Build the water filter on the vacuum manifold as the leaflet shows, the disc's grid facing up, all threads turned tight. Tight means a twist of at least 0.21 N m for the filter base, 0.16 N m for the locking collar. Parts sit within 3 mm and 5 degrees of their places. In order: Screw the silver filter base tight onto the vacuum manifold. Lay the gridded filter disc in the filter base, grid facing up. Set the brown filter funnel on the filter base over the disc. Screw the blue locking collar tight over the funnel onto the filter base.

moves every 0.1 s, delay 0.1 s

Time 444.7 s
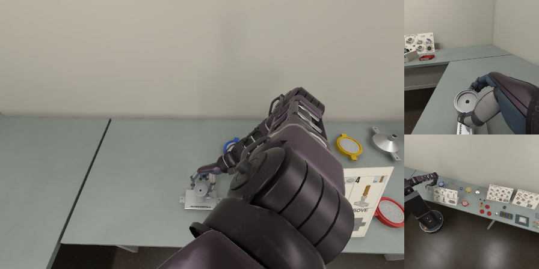C553 R500671317469571436410500544045t513509604i519567605m505567605r492535547l482535543e557580328 E448553

hold
hold
R500499498499499500500t501511499i500494500m500493499
R500499498499498500500t499500500i500499500m500499500
R500499498500497500500t500498500i500502500m500502500
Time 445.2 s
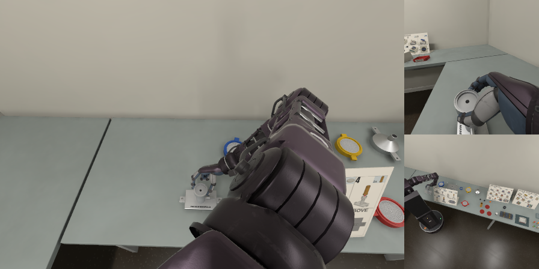C553 R500671317467571437412500547046t513508604i520567605m505567606r492535547l482535543e558580328 E448553

R499499498500496500500t500496500i500504500m500504500
R499500498500493499500t500492500i500509500m500509500r500500501l500500501
R498500498500488499500t500494500i500508500m500508500r500498503l500499503
R496500499500479500500t500497500i500505500r500499505
R494499499499471500500t500501500i500501500m500501500r500499503l500499505
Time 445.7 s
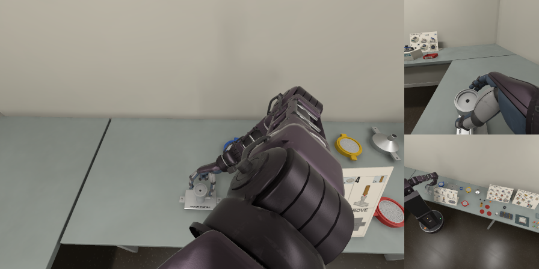C553 R500671316476571434406500534063t513501605i520577605m505576606r492534549l482534545e556580329 E448553

R494500499499462500500r500500502
R494500499500454500500r500500502
R493500498500449499500
R493499496500447499500r500500502
R494499495500446500500r500500502l501500501e437508501
